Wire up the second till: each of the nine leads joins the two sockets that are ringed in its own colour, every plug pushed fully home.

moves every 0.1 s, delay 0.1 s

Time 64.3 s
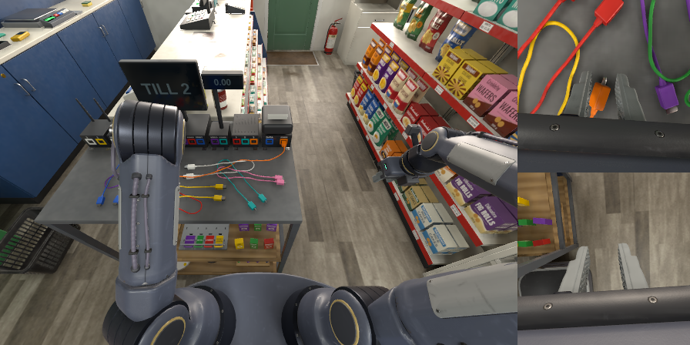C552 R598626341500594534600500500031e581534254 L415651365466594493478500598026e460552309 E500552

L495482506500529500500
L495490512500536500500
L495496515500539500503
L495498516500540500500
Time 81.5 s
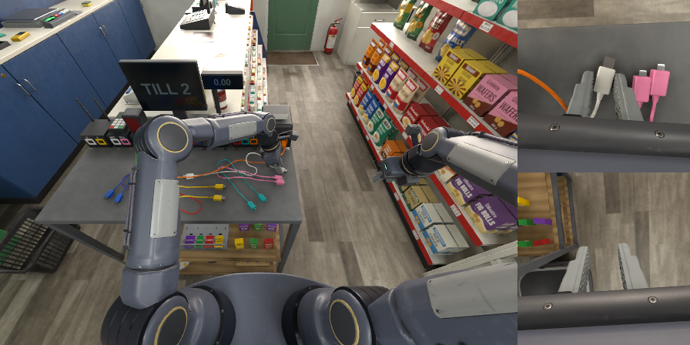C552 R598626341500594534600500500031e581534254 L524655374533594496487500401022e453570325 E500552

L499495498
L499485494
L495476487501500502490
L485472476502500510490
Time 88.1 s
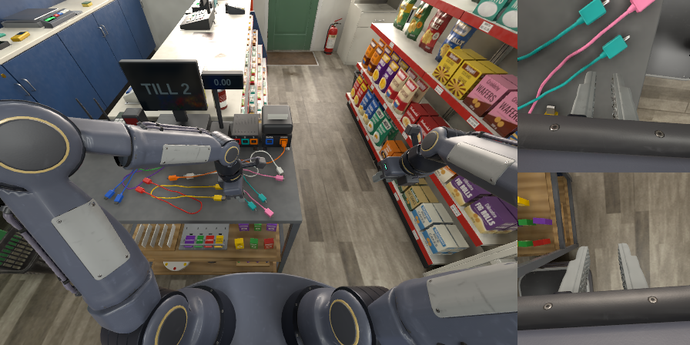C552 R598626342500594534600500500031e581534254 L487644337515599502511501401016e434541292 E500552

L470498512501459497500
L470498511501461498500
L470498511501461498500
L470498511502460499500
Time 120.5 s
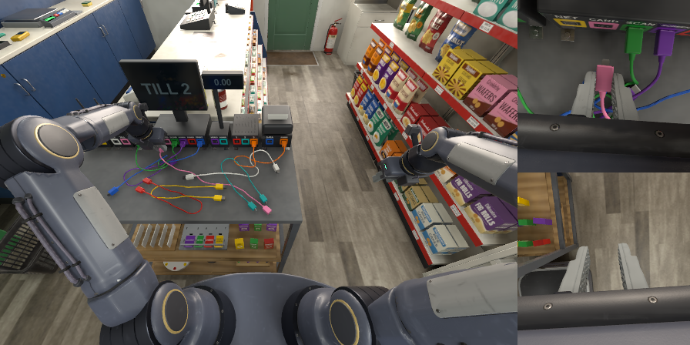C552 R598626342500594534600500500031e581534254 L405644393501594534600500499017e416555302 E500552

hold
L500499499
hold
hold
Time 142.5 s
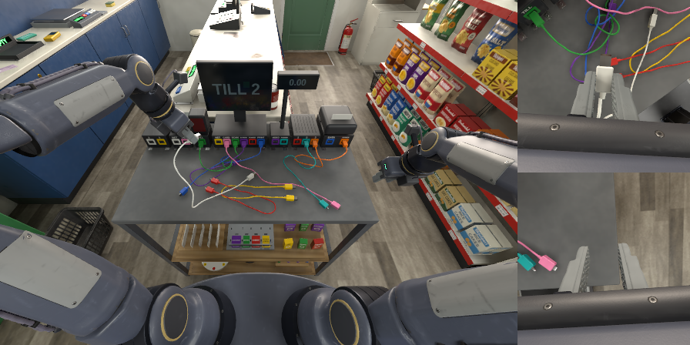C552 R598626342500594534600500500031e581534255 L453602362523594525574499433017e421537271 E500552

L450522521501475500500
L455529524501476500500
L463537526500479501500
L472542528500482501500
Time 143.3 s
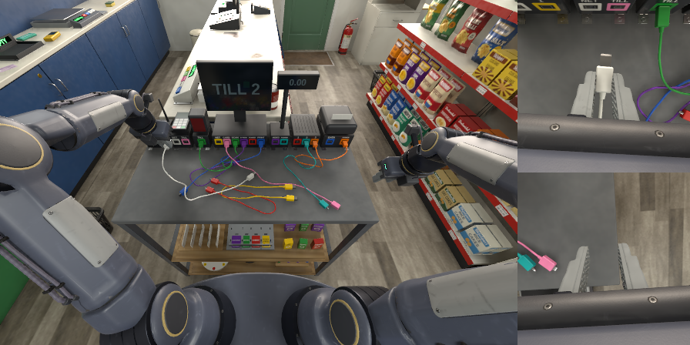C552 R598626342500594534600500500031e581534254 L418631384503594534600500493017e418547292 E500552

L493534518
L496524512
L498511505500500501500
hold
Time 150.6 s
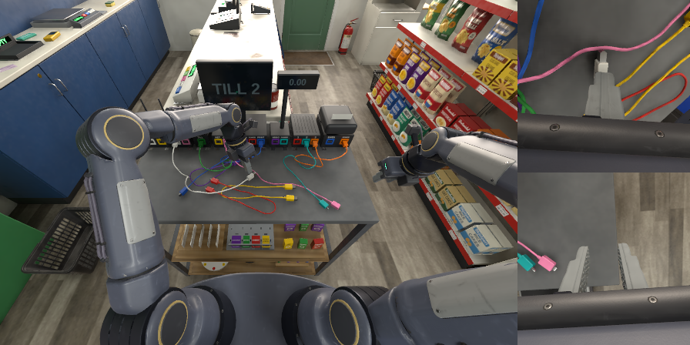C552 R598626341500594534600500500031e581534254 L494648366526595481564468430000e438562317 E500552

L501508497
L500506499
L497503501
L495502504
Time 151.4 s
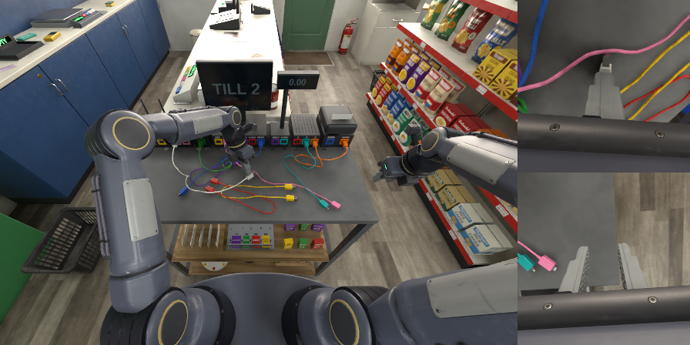C552 R598626342500594534600500500031e581534254 L493651367526594479564467430000e438564319 E500552

L495504504
L496504503
L497503501
L498500500
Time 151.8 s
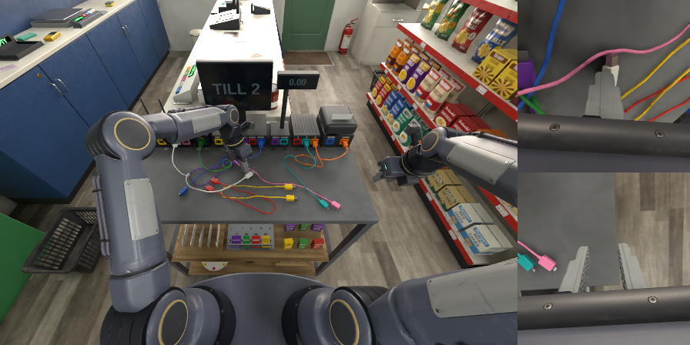C552 R598626342500594534600500500031e581534254 L491651369526594480564468430000e437565320 E500552

L498495500
L498490500505499500511
L500486498512498500500
L501485496518497500521
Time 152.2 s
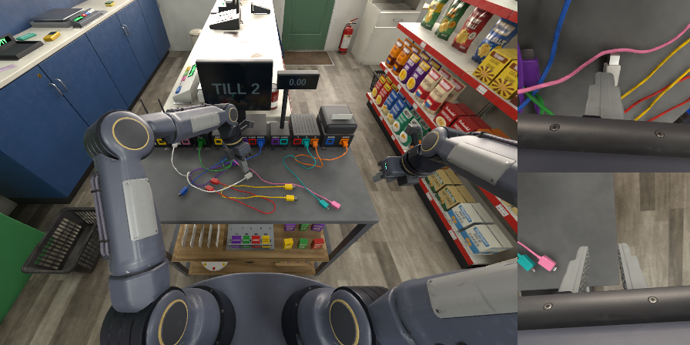C552 R598626341500594534600500500031e581534254 L490650370526595482564469430000e437563318 E500552

L502484496520497500500
L502485496520498500523
L502485496520499500500
L501488496515500500500
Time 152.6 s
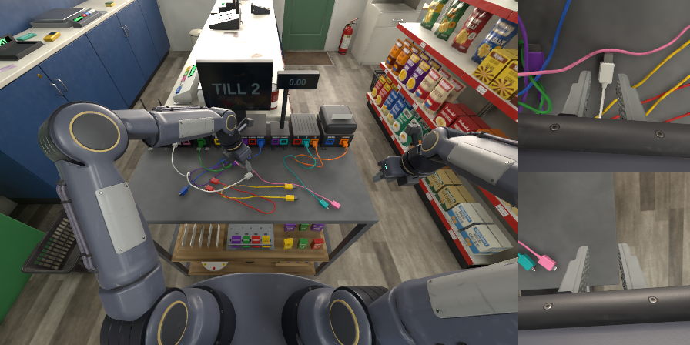C552 R598626342500594534600500500031e581534254 L491644369526596510567489427032e434551307 E500552

L500494497507500500500
hold
hold
hold
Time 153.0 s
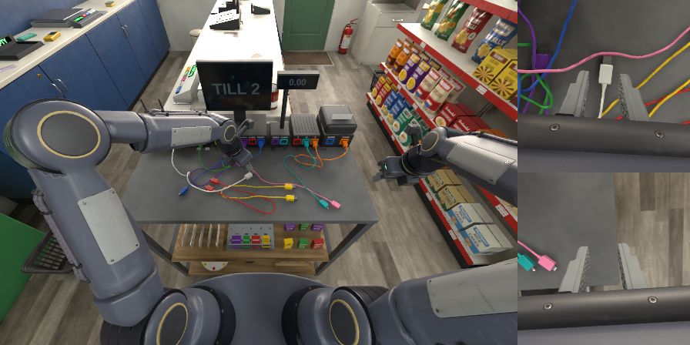C552 R598626342500594534600500500031e581534254 L491641368526594523567500426032e434547301 E500552

L500508499500501500496
L501517498
L501523498500502500500
L501524498
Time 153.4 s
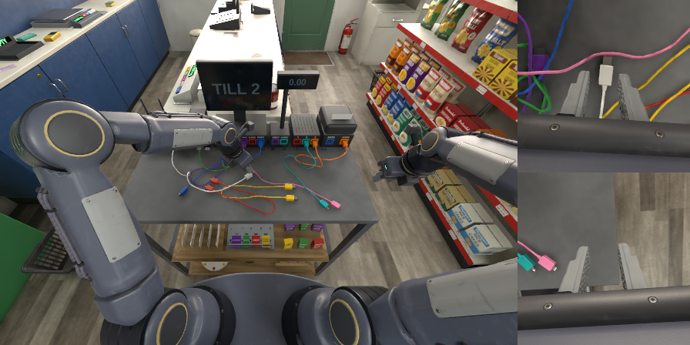C552 R598626342500594534600500500031e581534254 L492644368526594523567500425028e435548303 E500552

L500522498
L500518498
L500509499
hold
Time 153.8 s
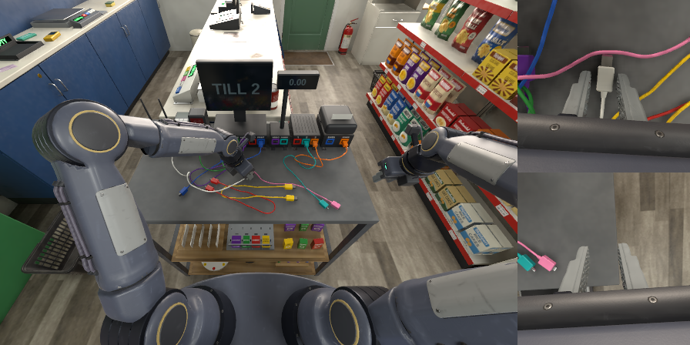C552 R598626342500594534600500500031e581534254 L492653367526594522566500425028e436551307 E500552

hold
L499500499500501500472
hold
hold
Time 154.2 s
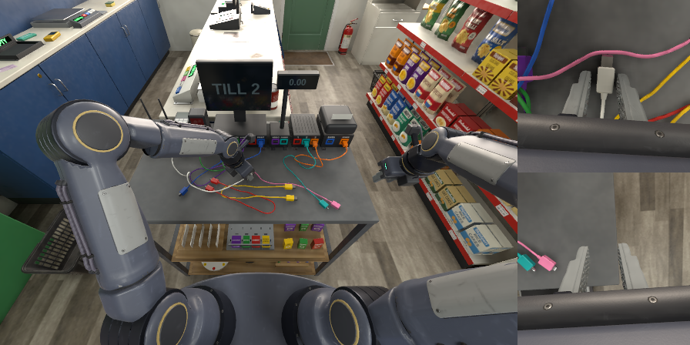C552 R598626342500594534600500500031e581534254 L492655367526594522565500424028e436551307 E500552

hold
hold
L500499499
hold
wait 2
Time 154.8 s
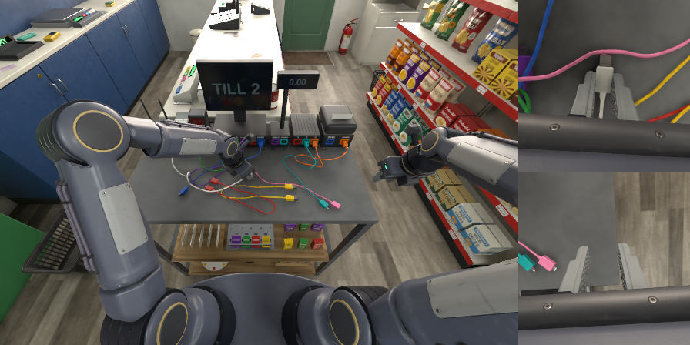C552 R598626342500594534600500500031e581534254 L492655367526594522565500424017e436551307 E500552

L494490495501499500500
L487478491501498500500
L481461491500496500500
L478448494499494500500
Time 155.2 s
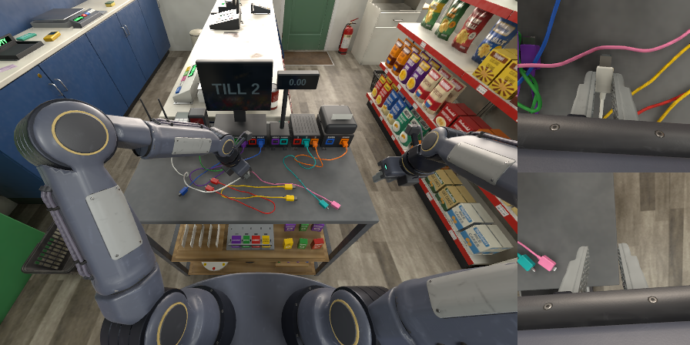C552 R598626342500594534600500500031e581534254 L489649365526594523567500425017e434548303 E500552

L474442496500492500500
L470443497500490500500
L460448499500488500500
L451457500499486500500
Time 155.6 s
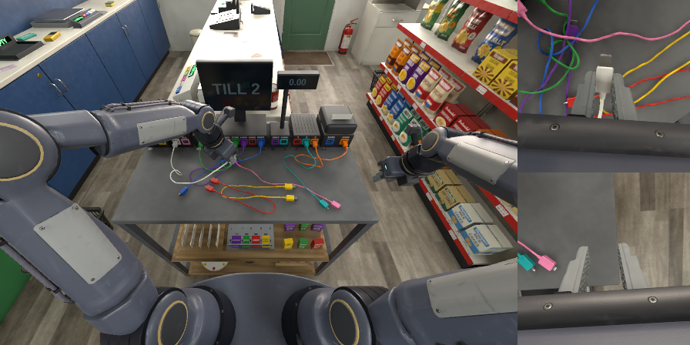C552 R598626342500594534600500500031e581534254 L477624364523594526576500435017e428540288 E500552

L444469502499484500500
L438477503500483501500
L435485504500483501500
L435490505500483500500
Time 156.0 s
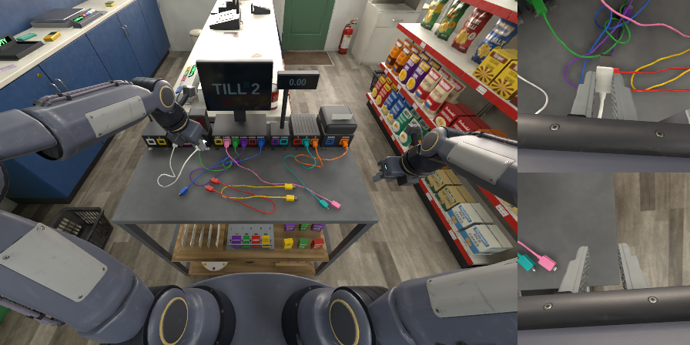C552 R598626342500594534600500500031e581534255 L453612365516594530589500454017e423537275 E500552

L434495507500483500500
L434499509501483500500
L438507513500485501500
L441516518500486501500
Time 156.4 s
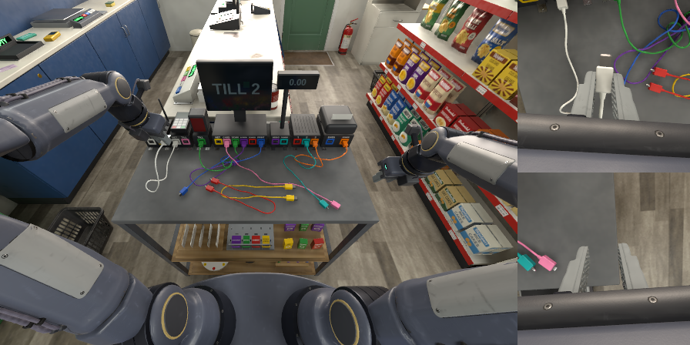C552 R598626342500594534600500500031e581534255 L425611369508594534597500478017e421538272 E500552

L446526523500488500500
L452534526501491500500
L458539528501493501500
L463542529501494501500
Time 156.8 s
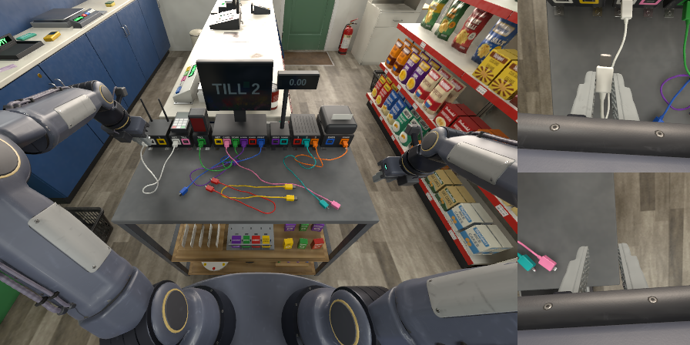C552 R598626342500594534600500500031e581534254 L402623379503594534600500493017e416544284 E500552

L468543528500496500500
L475541525501497500500
L484536520e488528524
L491527513
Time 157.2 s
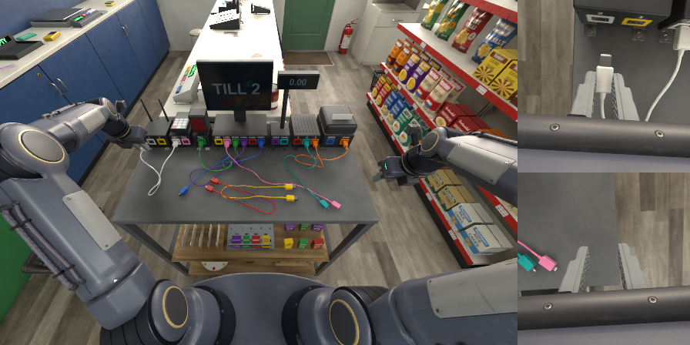C552 R598626342500594534600500500031e581534254 L390639390501594534600499499017e411557299 E500552

L497513506
L500503502
hold
hold
hold
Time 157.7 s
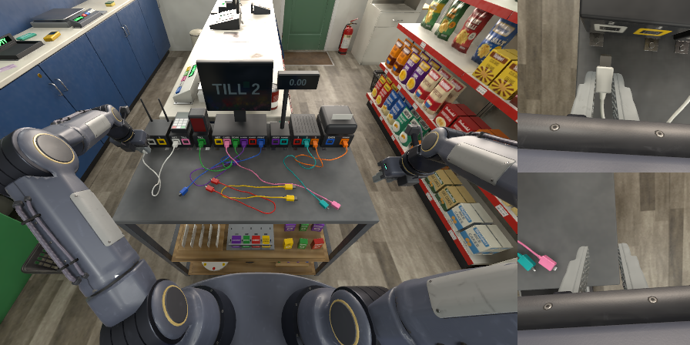C552 R598626342500594534600500500031e581534254 L388647394500594535600500499017e408562304 E500552

hold
L501499499
L502499499
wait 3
L500500506
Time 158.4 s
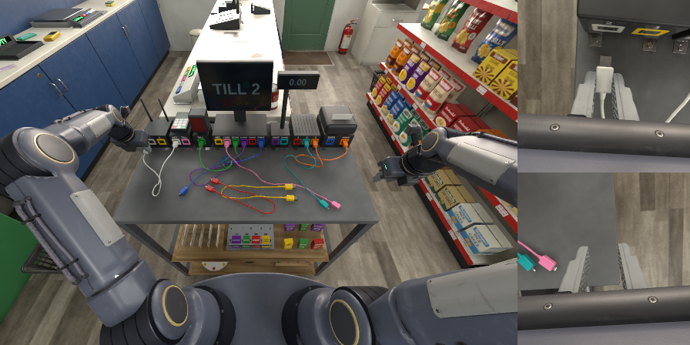C552 R598626342500594534600500500031e581534254 L388647394500594535600500499017e409562304 E500552

L500501514
L501501517
L501500516
L500499515
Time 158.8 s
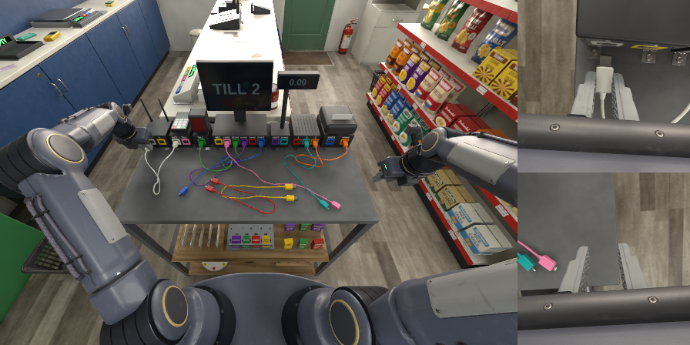C552 R598626342500594534600500500031e581534254 L388647398501594534600500499017e409566307 E500552

L500499515501499500500
L500499517503500500500
L500499518505500501500
L500499518
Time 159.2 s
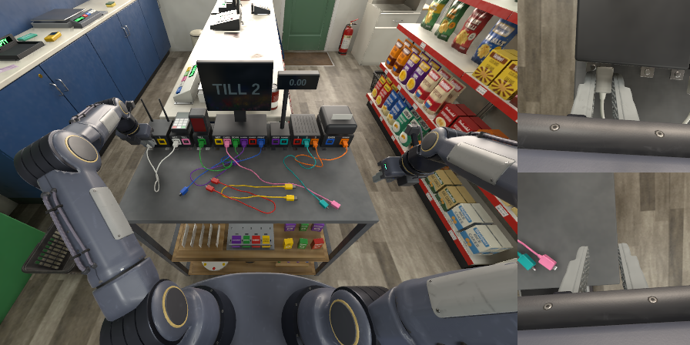C552 R598626342500594534600500500031e581534255 L388648403500594533600500500017e410571312 E500552

hold
hold
R508500500 L500498506503500500500
R517500498 L500498500501500500510
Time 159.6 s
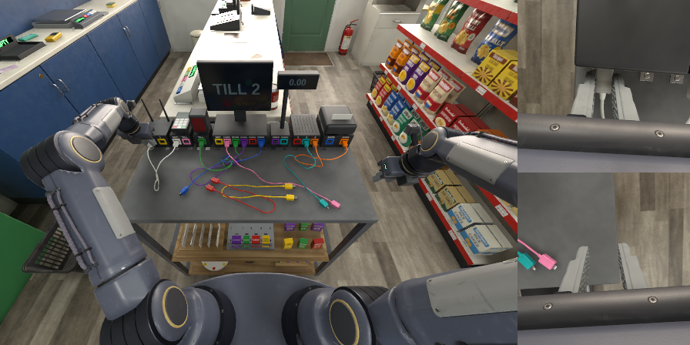C552 R598626342500594534600500500031e581534256 L388648405500594534600500500017e410572314 E500552

R530500495 L500498499501500500509
R540499492 L501497499
R544499490 L501488496
R544499490 L503478490501501500500
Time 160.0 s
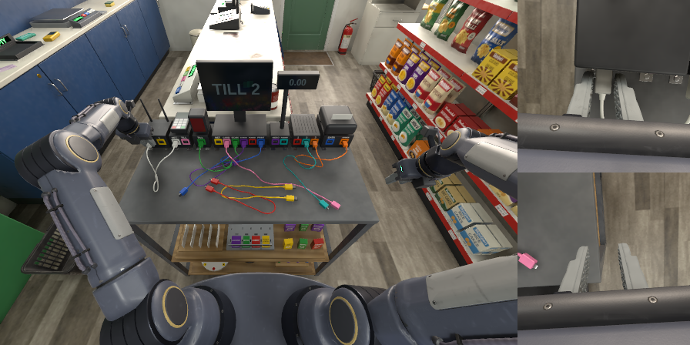C552 R607626340500594534600500500031e582534256 L388647404500594534600500500022e410570312 E500552

R535499492 L518474484500507500500
R523499494 L535479479500514500500
R512499497500501499500 L548489477500520500500
L557496477500524500500
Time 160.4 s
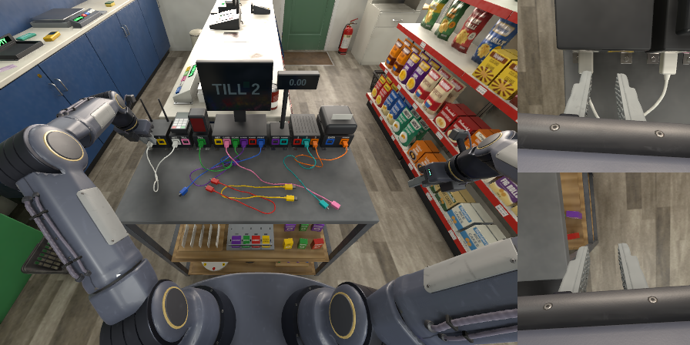C552 R624626336499594534600500500031e582535260 L396639398504594534599500489026e411561304 E500552

L562500477500526500500
L562501477500526500500
L562501476500526500500
L562500476499525500503
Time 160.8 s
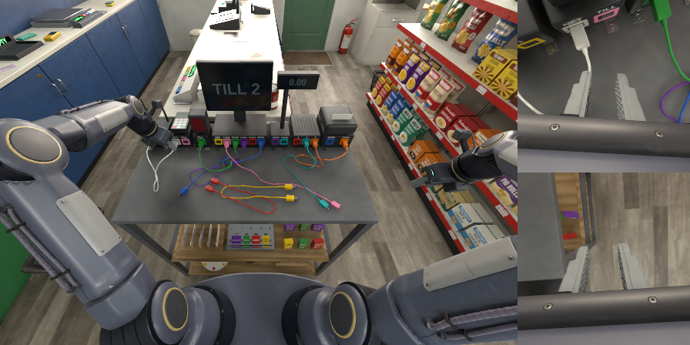C552 R625626336500594534600500500031e583535261 L418638390514594532591501459026e414553297 E500552

L560500477499525500500
L562501477500526499500
L560501477500525499500
L560501476500525500500
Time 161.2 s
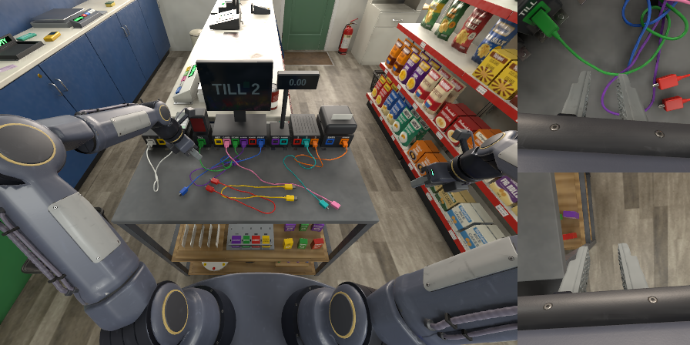C552 R625626336500594534600500500031e582535261 L444639380524594524569501428029e417550296 E500552

L560501476500525500500
L561500477500526500500
L561500477499526499500
L562501476499526499500
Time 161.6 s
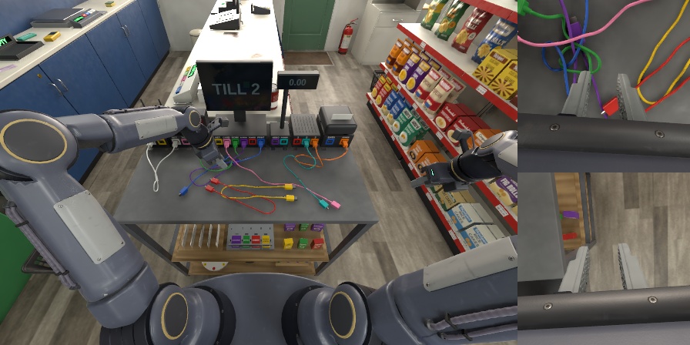C552 R625626336500594534600500500031e582535261 L473639369532594512533501406029e422550299 E500552

L560501477500525500500
L560500476500525500500
L561500476500525500500
L560501476500525500500
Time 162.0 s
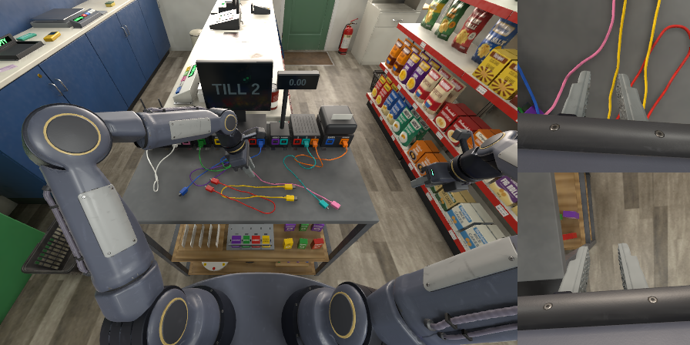C552 R625626336500594534600500500031e582535261 L500640359534594498495500400029e431553307 E500552

L559501477500525499500
L560500477500526499503
L561500476500526500500e543521521
L560501476500525500500
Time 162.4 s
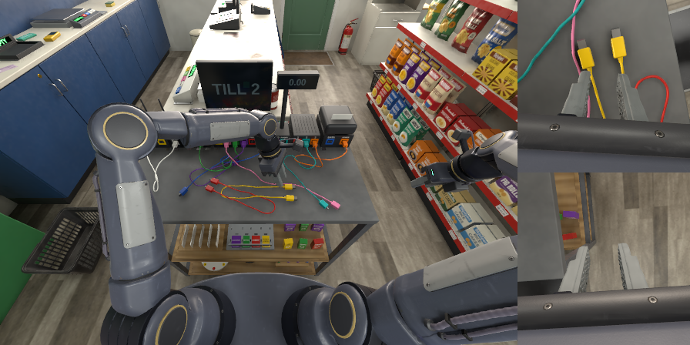C552 R625626336500594534600500500031e582535261 L526640349531594486458500409029e446559316 E500552

L557501477500524499500
L551500480500522499500
L542500483500518499500
L530500487501513500500
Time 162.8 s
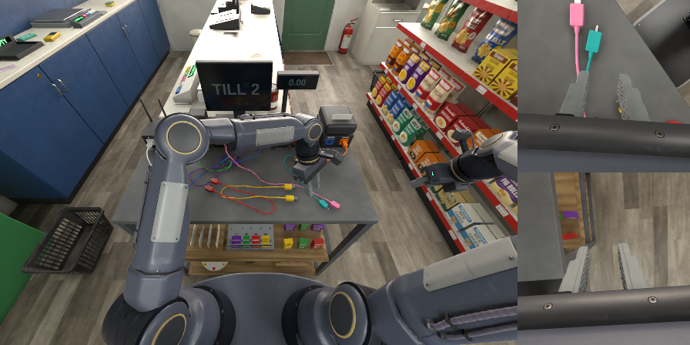C552 R625626336500594534600500500031e582535261 L550641339524594475429499430032e467569322 E500552

L515500493501507500500
L505499497
hold
hold
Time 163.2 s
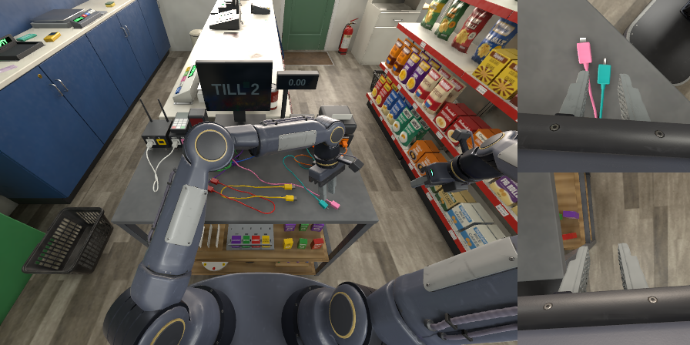C552 R625626336500594534600500500031e582535261 L559641336520594473421500439032e476572322 E500552

hold
hold
L498499499
L497499500
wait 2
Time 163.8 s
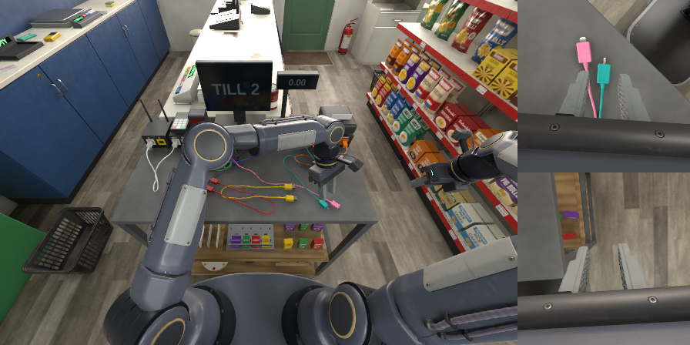C552 R625626336500594534600500500031e582535261 L558641336520594473421500439032e475572322 E500552

hold
L499508498500499500493
L498516498
L498523498
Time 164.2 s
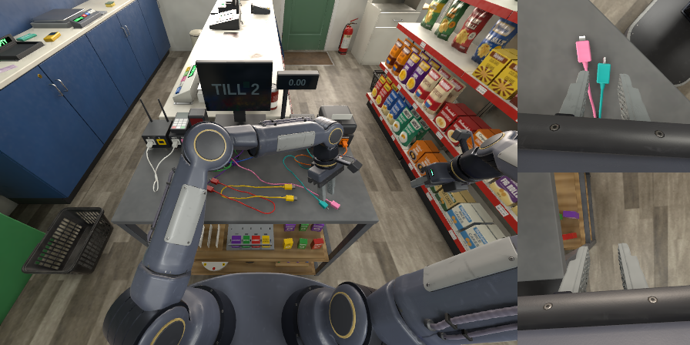C552 R625626336500594534600500500031e582535261 L558644336521594473421500438032e475572322 E500552

L498524499
L498522499
L499517499500500499500
L499509498
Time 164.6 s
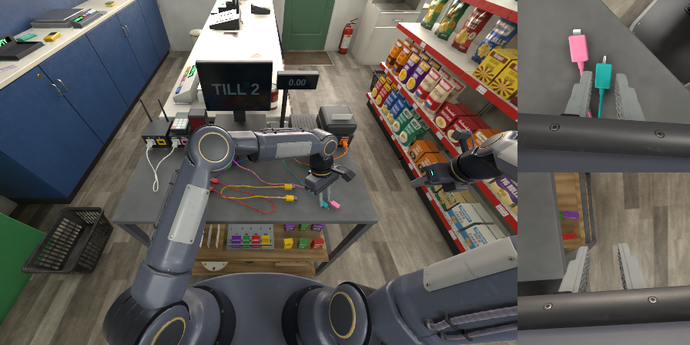C552 R625626336500594534600500500031e582535261 L558653336521594473421500438025e475576324 E500552

L499502499
L499501499
L499501499500500500475
hold
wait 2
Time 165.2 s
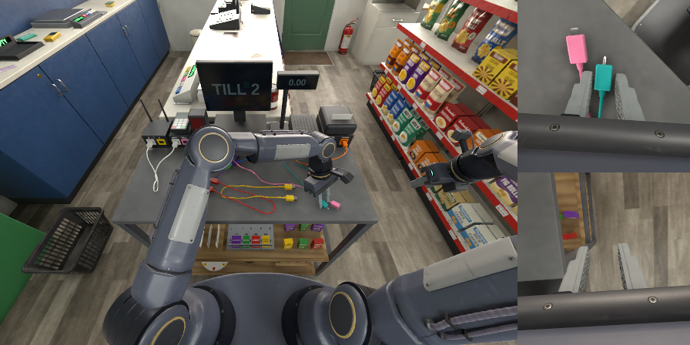C552 R625626336500594534600500500031e582535261 L558655336522594473421501438025e475577325 E500552

hold
hold
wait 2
L498489498
L497477499500499501500
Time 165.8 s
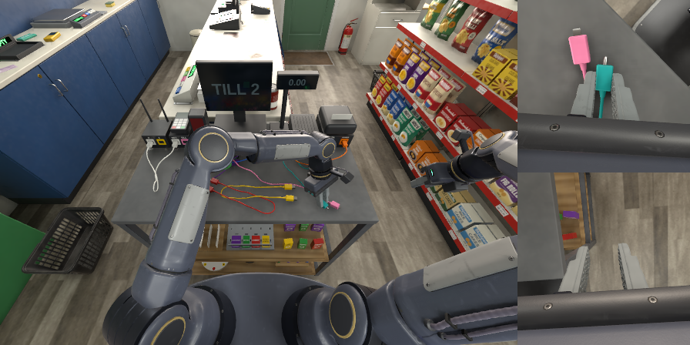C552 R625626336500594534600500500031e582535261 L558655336522594473421501438017e475577325 E500552

L496462504500492501500
L494456510500484500500
L490468519500474500500
L485486525500465500500
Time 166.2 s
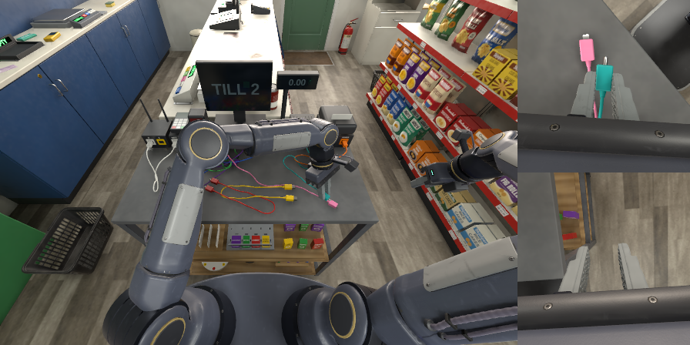C552 R625626336500594534600500500031e582535261 L557641338524594476429500430017e472570321 E500552

L484497528500461500500
L484498528500460500500
L484499528500461500500
L483499529500460500500
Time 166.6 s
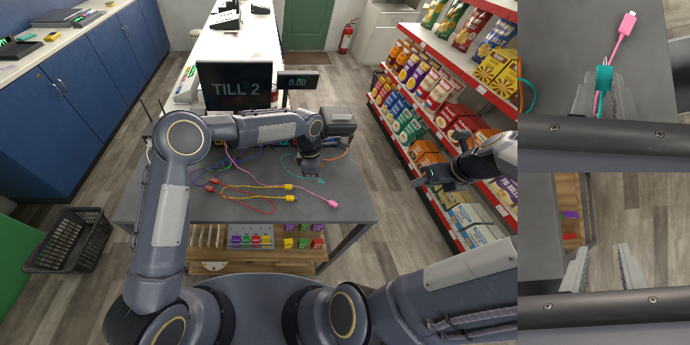C552 R625626336500594534600500500031e582535261 L552638349532594489469500405017e465562318 E500552

L483499529500460500500
L484499529501460500500
L484499528501461500500
L483499528500460500500
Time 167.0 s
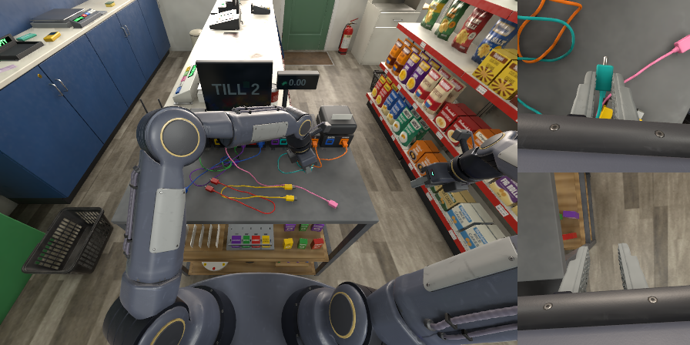C552 R625626336500594534600500500031e582535261 L545638361533594509528499404017e466556312 E500552

L483499528500460500500
L484499527500461500500
L483499528501459500500
L483501528501461500500
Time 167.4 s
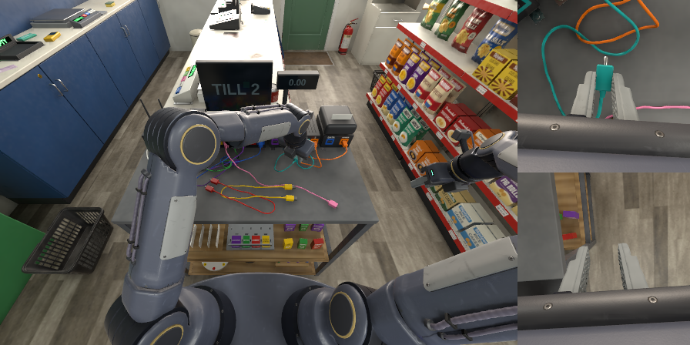C552 R625626336500594534600500500031e582535261 L537638376520594527581500442017e473554308 E500552

L482507530500463500500
L484515530500468500500
L488521524501480500500
L492521515501492500500
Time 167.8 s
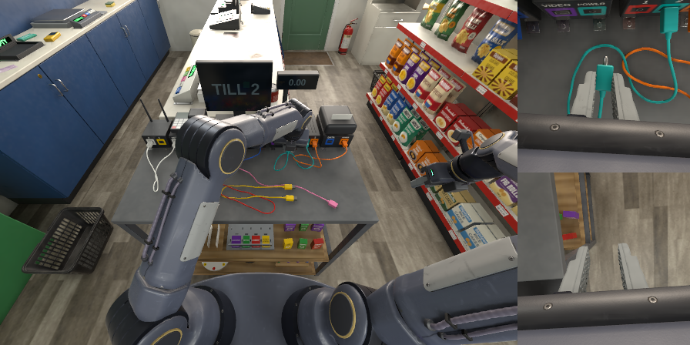C552 R625626336500594534600500500031e582535261 L530641389503594534600500492017e483561310 E500552

L495513507
hold
L500499499500500500500
hold
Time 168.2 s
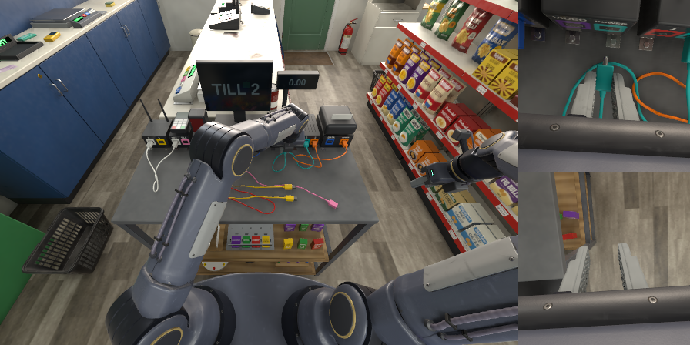C552 R625626336500594534600500500031e582535261 L529647393500594534600500500017e485566313 E500552

hold
L499499506
L499498514
L499499517
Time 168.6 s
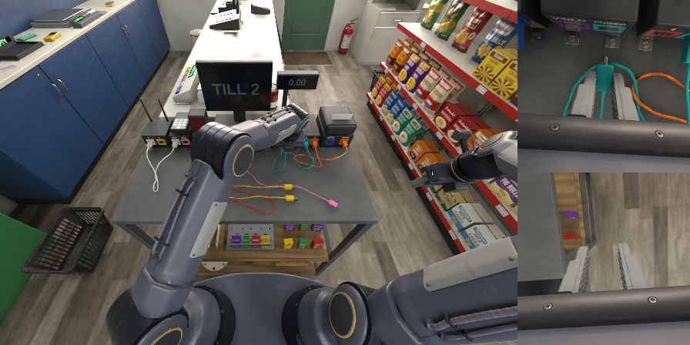C552 R625626336500594534600500500031e582535261 L529647393500594534600500500017e486567313 E500552

L500499515
L500499513
L499499514502500500500
L499499515
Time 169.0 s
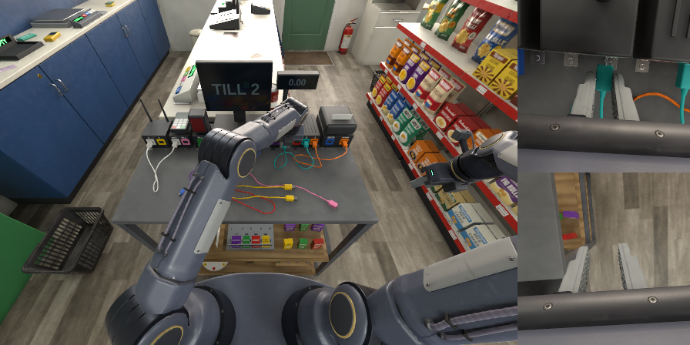C552 R625626336500594534600500500031e582535261 L529647401500594533600500500017e487574318 E500552

L499499518505500499500
L499499517
hold
hold
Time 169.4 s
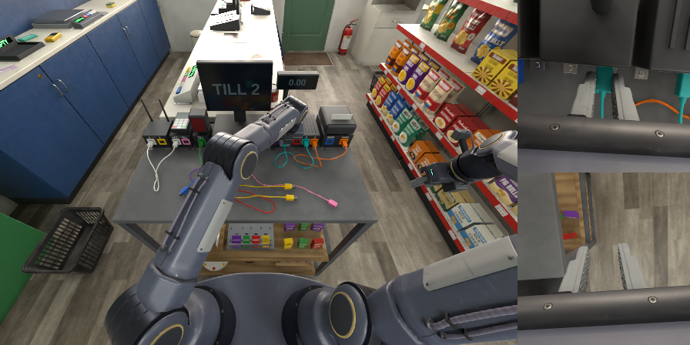C552 R625626337500594534600500500031e582535262 L529647404499594534600501500017e488577320 E500552

hold
R507500500 L499499507503500499500
R515500498 L499499500501500499510
R519500497 L499499499501500499509
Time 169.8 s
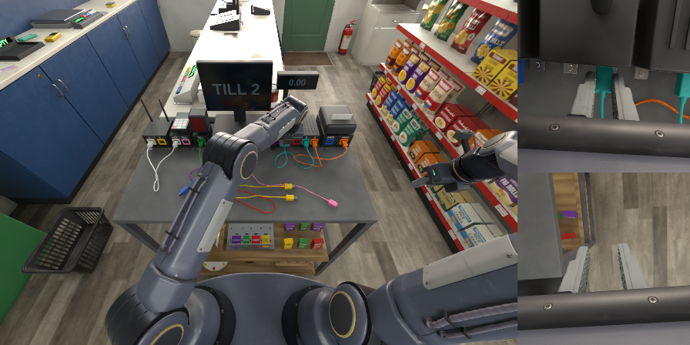C552 R627626336500594534600500500031e582535262 L529647403500594534600500500017e488577320 E500552

R517499496 L499497498
R510498496 L499489496
R503498497 L500480491501502500500
L505476481500510500500
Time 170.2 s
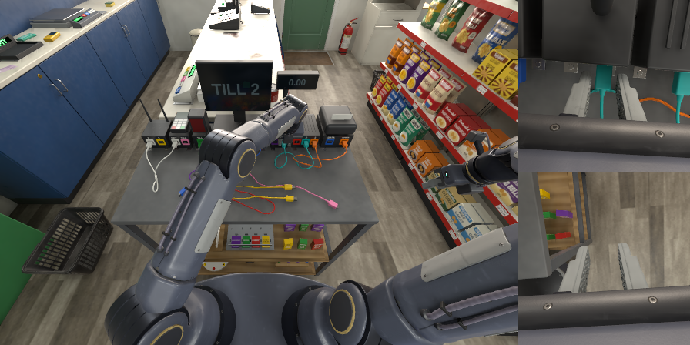C552 R633626335500594534600500500031e583536264 L529644402500594534600500500027e486574318 E500552

L511478472500520500500
L516487466500529500500e481474489
L520497463500534500503e479481494
L522501462500537500500
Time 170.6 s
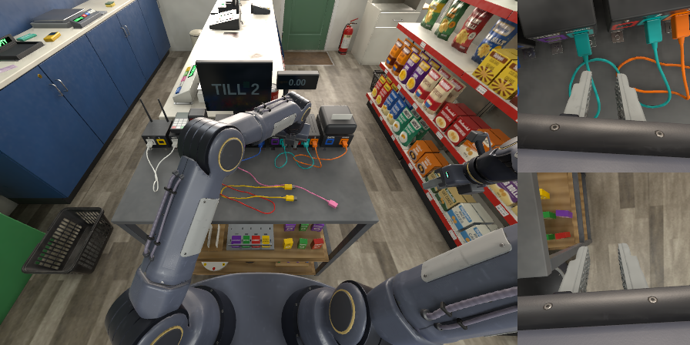C552 R633626335500594534600500500031e583536264 L535637390511594532594500467026e481563313 E500552

L521502463500537500500
L521502463500537500500
L522502461499539500500
L521501462499538500500
